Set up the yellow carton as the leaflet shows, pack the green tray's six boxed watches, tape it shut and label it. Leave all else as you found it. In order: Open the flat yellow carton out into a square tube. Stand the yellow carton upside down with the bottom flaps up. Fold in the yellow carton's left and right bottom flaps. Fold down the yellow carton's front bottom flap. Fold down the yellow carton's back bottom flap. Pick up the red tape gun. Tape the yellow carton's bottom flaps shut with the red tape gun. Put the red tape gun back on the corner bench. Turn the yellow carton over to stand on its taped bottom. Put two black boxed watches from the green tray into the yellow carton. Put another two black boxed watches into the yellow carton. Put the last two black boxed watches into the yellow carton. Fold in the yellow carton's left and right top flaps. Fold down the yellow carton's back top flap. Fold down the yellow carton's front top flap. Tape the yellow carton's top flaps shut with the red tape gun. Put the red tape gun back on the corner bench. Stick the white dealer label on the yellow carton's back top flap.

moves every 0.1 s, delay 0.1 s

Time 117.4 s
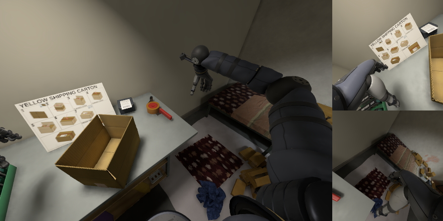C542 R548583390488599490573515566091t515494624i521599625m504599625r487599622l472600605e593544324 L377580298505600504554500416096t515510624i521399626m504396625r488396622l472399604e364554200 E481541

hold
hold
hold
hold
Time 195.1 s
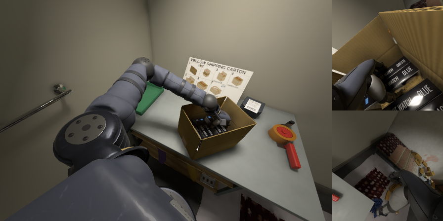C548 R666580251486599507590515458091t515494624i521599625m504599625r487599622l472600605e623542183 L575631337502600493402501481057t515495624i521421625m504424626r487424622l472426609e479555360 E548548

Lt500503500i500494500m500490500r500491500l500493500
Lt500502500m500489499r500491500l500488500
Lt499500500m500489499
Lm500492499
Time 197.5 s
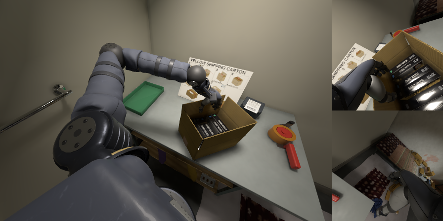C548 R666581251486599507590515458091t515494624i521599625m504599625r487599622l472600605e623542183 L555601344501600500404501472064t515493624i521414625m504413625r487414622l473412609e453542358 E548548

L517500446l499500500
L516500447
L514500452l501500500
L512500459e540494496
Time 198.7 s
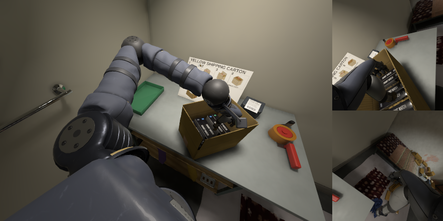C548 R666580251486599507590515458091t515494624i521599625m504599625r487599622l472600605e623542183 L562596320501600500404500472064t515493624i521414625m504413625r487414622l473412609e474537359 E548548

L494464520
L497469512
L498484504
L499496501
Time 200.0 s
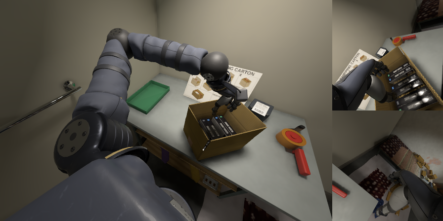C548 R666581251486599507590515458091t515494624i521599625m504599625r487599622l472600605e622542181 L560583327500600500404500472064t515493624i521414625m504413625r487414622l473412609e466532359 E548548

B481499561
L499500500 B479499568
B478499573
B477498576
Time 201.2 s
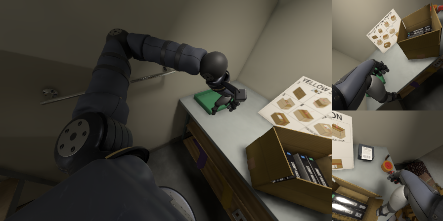C548 R666580252486599507590515458091t515494624i521599625m504599625r487599622l472600605e623542182 L560583328501600500404501472064t515493624i521414625m504413625r487414622l473412609e466532359 E548548

R501501499
R501501498 L502500499
hold
hold
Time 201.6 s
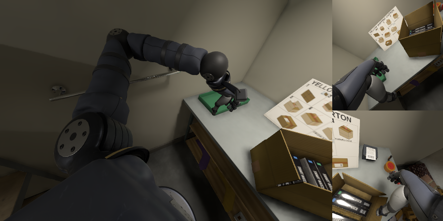C548 R666580251486599507590515458091t515494624i521599625m504599625r487599622l472600605e623542183 L560583327501600500404501472064t515493624i521414625m504413625r487414622l473412609e464532358 E548548

hold
R499499500
hold
hold
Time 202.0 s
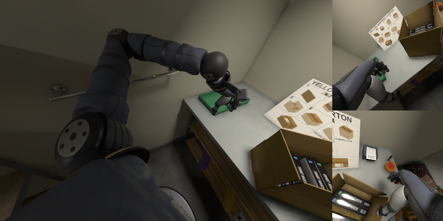C548 R666580251486599507590515458091t515494624i521599625m504599625r487599622l472600605e623542183 L560583327501600500404500472064t515493624i521414625m504413625r487414622l473412609e464532358 E548548

hold
hold
L500500500
B500500500 E493499
E472497
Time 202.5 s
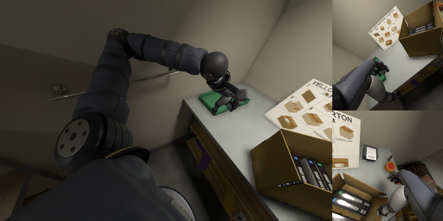C548 R666580251486599507590515458091t515494624i521599625m504599625r487599622l472600605e623542183 L560583327501600500404500472064t515493624i521414625m504413625r487414622l473412609e464532358 E548548

E441494
E408491
E379488
E359486
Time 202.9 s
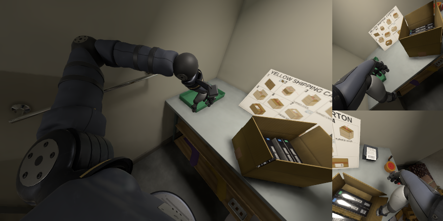C547 R655581292485599503597515483091t515494624i521599625m504599625r487599622l472600605e631543215 L534584339501600500414500448064t515493624i521414625m504413625r487414622l473412609e433532344 E533546

E351485
E356486
E372488
E399490
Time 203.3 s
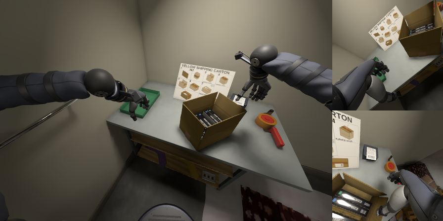C543 R592582370486599494589515542091t515494624i521599625m504599625r487599622l472600605e617544293 L466585338500600500460500408064t515493624i521414625m504413625r487414622l473412609e381533283 E498543

E435494
hold
hold
hold
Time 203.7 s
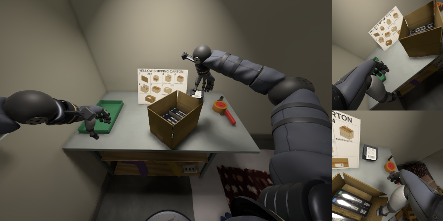C542 R549583390488599490574515565091t515494624i521599625m504599625r487599622l472600605e594544323 L437585323500600500487500401064t515493624i521414625m504413625r487414622l473412609e371534247 E482541

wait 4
Lt508495501i500494500m500499501
Lt535478498i501478496m500485502r500493500l499498500
Lt553453484i503461487m500463497r499478498l497492497
Lt547433466i505454476m500444483r497457488l492479489
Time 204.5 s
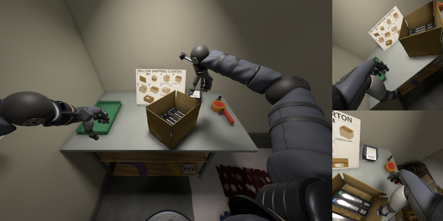C542 R548583390488599490573515566091t515494624i521599625m504599625r487599622l472600605e594544324 L436585323500600500488500401064t526487625i521407625m504410626r487412622l472411609e370534246 E481541

Lt513426454i504465477m500456481r496453479l490473481
Lt489445462m500471481r496465478l490474480
Lt482471480i501492492m500488489l494485486
Lt488491495m500493493r499494493
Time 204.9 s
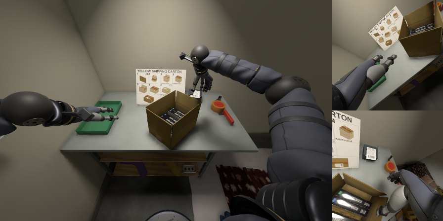C542 R548583390488599490574515566091t515494624i521599625m504599625r487599622l472600605e594544324 L436585323500600500488500401035t569407580i526360600m504353609r483361604l463386595e370534246 E481541

Lt494497500l499496496
R492506505500499500500 L505507504501508499500t497498500r500499499l499495494
R481513513500497500500 L512517512501519498500t498499500
R473519519500496500500 L518525518501526498500
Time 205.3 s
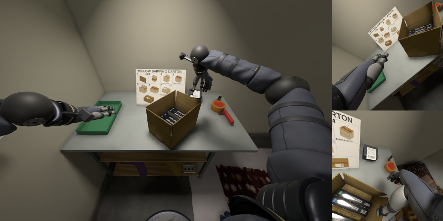C542 R546583391488599490573515566091t515494624i521599625m504599625r487599622l472600605e593545325 L437586323501600501484501401030t556397575i526357597m504347602r482355597l461380589e370535247 E481541

R471521521500496500500 L522529520502528499500t500500499
R473521519500496500500 L526530519502528499500
R474519518500496500500 L531531517502528499500e513516530
R474519518500496500500 L535531515503528499500
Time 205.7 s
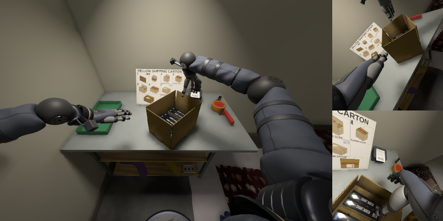C542 R535592399489599489569516571091t515494624i521599625m504599625r487599622l472600605e582547330 L447598331503600502447503415030t555396574i527357597m504347602r482355597l461379588e373542255 E481541

R473519518500496500500 L536531513504528499500
R480514513500497500500 L526523509503520499500
R491505506 L512510504
R499499500
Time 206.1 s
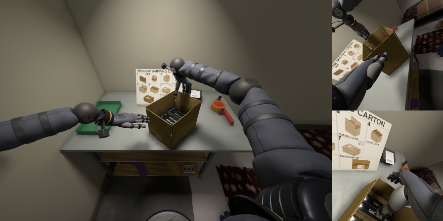C542 R525599406490599487565516574091t515494624i521599625m504599625r487599622l472600605e569550333 L460610336505600504420506440030t556396574i527357597m504347602r482355597l461379588e380550267 E481541

hold
hold
hold
R500501501
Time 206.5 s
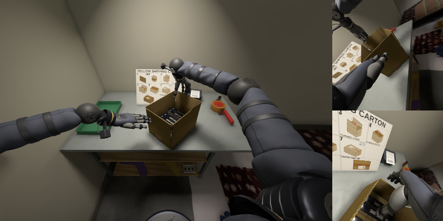C542 R524599406490599488565516574091t515494624i521599625m504599625r487599622l472600605e568550334 L461610337506600504419507441030t556396574i527357597m504347602r482355597l461379588e380551268 E481541

L499500500
R501500500 L499500500
hold
Ll500501500
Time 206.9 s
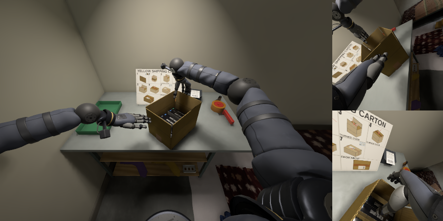C542 R525599406490599488565516574091t515494624i521599625m504599625r487599622l472600605e569550334 L460610337506600504419507441030t556396574i527357597m504347602r482355597l461379587e380551268 E481541

hold
R497499497 L503499502
R490496489 L510498509500501500500l499496495
R483495482 L516498515
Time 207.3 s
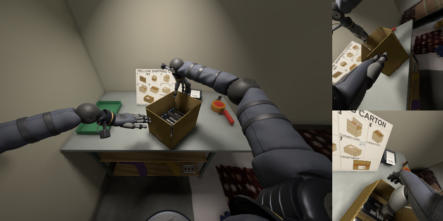C542 R524599406490599488565516574091t515494624i521599625m504599625r487599622l472600605e569550334 L461610337506600504419507441030t556396574i527357597m504347602r482355597l461382591e381551268 E481541

R480498479 L519503518l499496495e517501520
R479502479 L518509518e517503519
R478507480500500500500 L517516516m501500500e517507518
R478511480 L515521514e517511516
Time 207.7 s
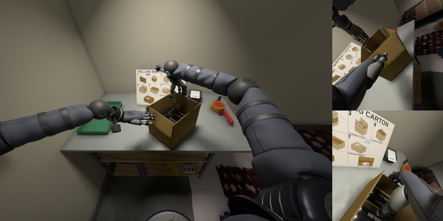C542 R517600398490599488565515574093t515494624i521601625m504601625r487600622l472600605e568550334 L468612344506600504419508442030t556396574i527357597m504347602r482355597l461379588e387553276 E481541

R479516481i501496501m500497501 L511525511e514511513
R481520484m500496501 L507526508
R483525486501499499500i501495502 L503524504
R485527489503499498500i501495502m501495501 L501519501m502504505
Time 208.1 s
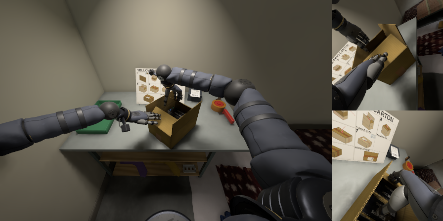C542 R509603391490599489566515574093t515494624i520602625m503602625r487600622l472600605e565552335 L473618349507600505419509442032t556396574i527357597m503342597r482355597l461380588e392555281 E481541

R488530491506499495500 L499515499m502507509
R491529493508500493500i501496501m502494501 Lm502508510
R494524495506500495500 L498502499m502507508
R497517498503500497500i500499499 L500495497500499501500m501506507
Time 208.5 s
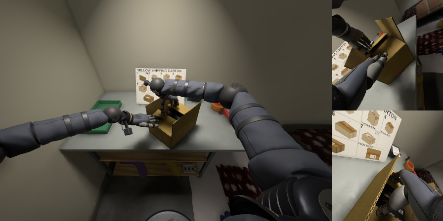C542 R504613387498600498566503575090t515494624i521597626m504601625r487600622l472600605e561556335 L473623349507600505419509442031t556396574i527357597m505345600r482355597l461380588e393558282 E481541

Ri499502499 L507485493505494498500m500503503
R499505499i499503499m500496500 L513477489510491496500m499498499
R499504499m500497500 L518474485511490495500m499497496
Rt501499500 L520474484511489495500
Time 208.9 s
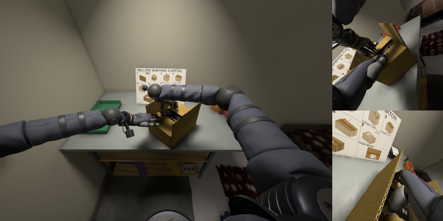C542 R504617387500600501566499575089t514495624i521598626m505598626r487600622l472600605e560558335 L476618347508599513424514437028t556396574i527357597m505350605r482355597l461380588e391553280 E481541

L522475484511488496500m499498497
Rt502499500m500498500 L525477485512488496500m499497497
Rm500499500 L530479484512488497500
Rt502498500 L535484484511488498500m500497497
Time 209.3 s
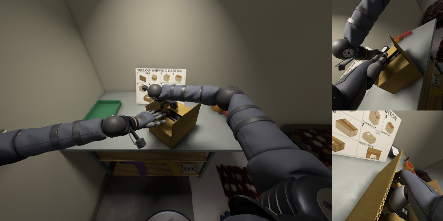C542 R504617387500600501566499575088t514495625i521599626m504598625r487600622l472600605e560558335 L485607340511595530436530429029t556396574i527357597m504348604r482355597l461379588e390559279 E481541

L542492486511487499500m500498498
Rm500499500 L546501490511487500500
L547508493511487500500
Rm500500501 L545514496511487500500
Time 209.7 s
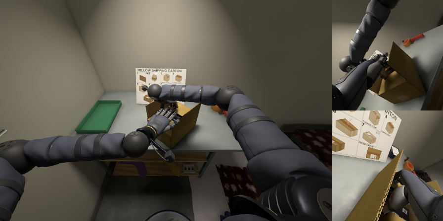C542 R504617387500600501566499575089t515494625i521599626m504598625r487600622l472600605e560558335 L502603335506588547451543424030t556396574i527357597m504345601r482355597l461379588e406571288 E481541

L543517498511487499500m500501500e562534508
L536515500510489498500m500501501e553535498
Rt502499499m499501500 L521509500506494499500m500501501e530524495
hold
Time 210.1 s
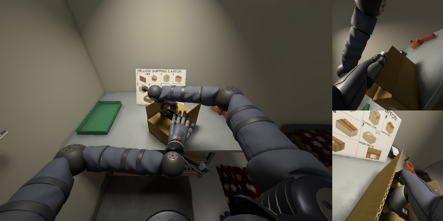C542 R504618387500600501566499575089t515494625i521599626m504598626r487600622l472600605e560559335 L520610334498580560466556424030t556396574i527357597m504346601r482355597l461379588e431587292 E481541

hold
hold
Rt501499500m500501500 L499510502500500500500e499511494
L498519504500499500500e498522487
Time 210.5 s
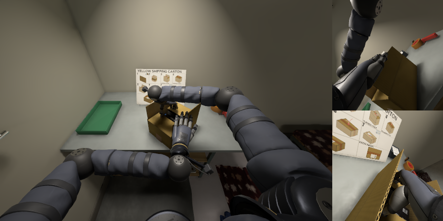C542 R504618387500600501566499575090t515494624i521599626m503599625r487600622l472600605e560559335 L521611334497579561467557425030t556396574i527357597m504346602r482355597l460379588e433589291 E481541

L492518508e494524485
L486511513e489517487
L482509516497499499500l500499498e486509491
Rt500499500 L481509518495497498500m500503503
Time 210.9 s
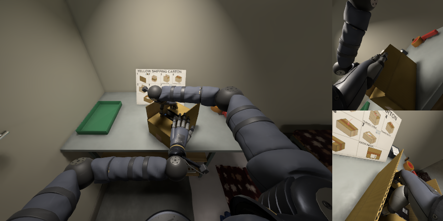C542 R503618387500600501566499575090t516494624i521599626m504599625r487600622l472600605e560559335 L519616337497578562468558425031t556396574i527357597m504344599r482355597l460378586e431598286 E481541

L481511519494496497500m500504504l500500499
L482514519493497496500m499505506l499500498
L483517517493497496500m499504505
L485520515492496496500m498506507l500499497
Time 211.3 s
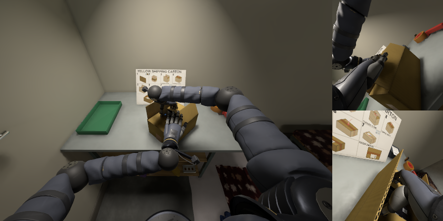C542 R503618387500600501566499575090t516494624i521599626m504599625r487600622l472600605e560559335 L512619344497582557472554421031t556396574i527357597m506344598r482355597l460378586e426599284 E481541

Rt500499500 L487522512490497496500m498505506l500499497e493501497
R502501502t500497500i500503500m500504501r500503500l500502499 L490524508487498495500m497505507l500499496e493501497
R511488507499501500500t499496500 L493525505486499494500m498505507e495503496
R522475511499502501500m500505500r500502500 L495525502487499494500m498507508l500499498e497504496
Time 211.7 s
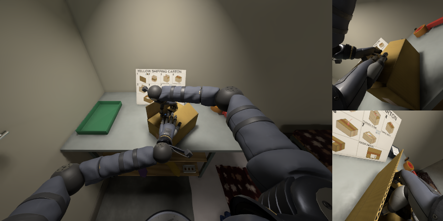C542 R504618387500600501566499575091t516494624i521600626m504599625r487600622l472600605e560559335 L507627348500588547477546414031t556396574i527357597m505343598r482355597l460377586e423599283 E481541

R535476504498507502500m500502500 L497516501491499497500m498506506l500500501
R542486492497512503500t500504501i500496500m500498500r500496500l500497502 L499507501m498506506l500500501
R544496484496514504500t500513501i500488500m500489500r500488500l500491504 Lm498506506l500501501
R539502482496513504500r500488500 Lm498506506
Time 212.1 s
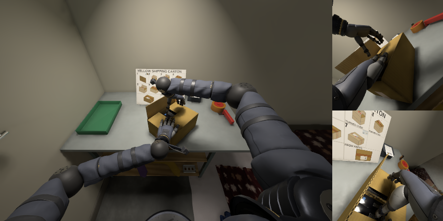C542 R516610387497600498573503568096t515491624i521601626m504603626r487602622l472601604e571555333 L506633348505593538479538410030t556396574i527356596m505346601r482355597l460377585e422600281 E481541

R524512487497509502500t500510499i500490499m500490499r500488500l500492503
R508519494t500508499i500497499m500489499r500495500l501493502 L499500500i500501502
R499519498t500503500i500495500m500495500r500495500 L498486500m498506506
R498513500500500500500t500504500m500495500 L497472501499501499500m498506507
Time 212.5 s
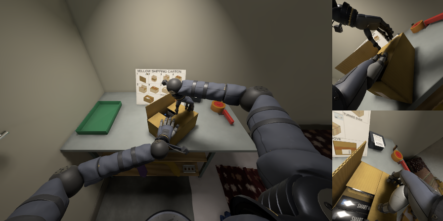C542 R527614381493600495581509558068t515505624i521587625m504590625r487587622l472590609e580557331 L506633348505593537479537410030t556396574i527356596m504347602r482355597l460377585e421600281 E481541

R499507499t500504500i500496500m500500501l500499500 L492471503502506496500i500499499m499501502
Rt500512499i500492500m500498500 L485479505505512494500i500498498m501496496
Rt501521498i500487500m500495500 L479483508506516492500m502495495
Rt500498500i500500501m500498500 L477481509505517492500e458481487
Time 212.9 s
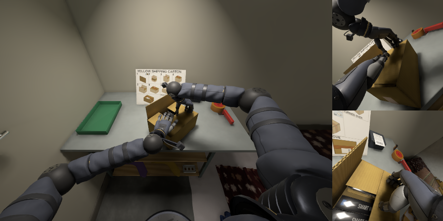C542 R527616382493600496581508558059t515512624i521584625m504586625r487585622l473587609e580558331 L503623349512591539474541413028t556396574i527356596m503350606r482355597l460377585e414596281 E481541

Rm500498501 L475478510504518493500m501498498e459471490
L474476512503518493500e462463493
Ri501502500 L473476515501518493500e466450497
L474476517500519494500
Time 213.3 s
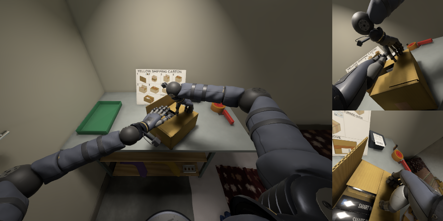C542 R527616382494600496581507558058t515511624i521584626m504584625r487585622l473587609e580558331 L494614353532586539457550425030t556396574i527356597m504347602r482355597l460377585e398585277 E481541

L477480517499516495500
Ri501502500 L481486515498512496500
L484490515497510497500
Rm500501500 L482493518497512497500e533429519
